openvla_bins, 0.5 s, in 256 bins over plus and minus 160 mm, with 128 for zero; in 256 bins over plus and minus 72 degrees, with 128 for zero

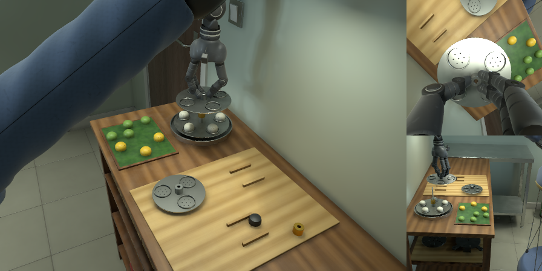R 6 -143 1083, -7 81 58, -97 -19 14, 10, tips 0 -17 176, 15 16 178, -15 16 178. Base. Camera 710, 3 -82 -57

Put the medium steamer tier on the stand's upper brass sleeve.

124 88 187 128 127 129 0 128 128 128 128 128 128 128 128 128 128 128 128
